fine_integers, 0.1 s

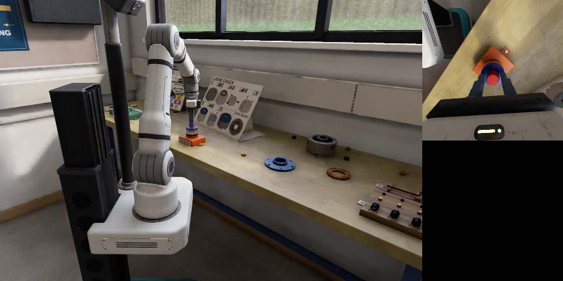R 149 471 960, 0 0 -100, -4 100 0, 37. Base. Camera 244 -782 1357, 0 93 -36, 100 0 1
14948,47146,96027,586,-31376,72,3686,0,0,0

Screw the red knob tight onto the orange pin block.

14947,47142,96023,-98,-31380,72,1786,-3,6,-3
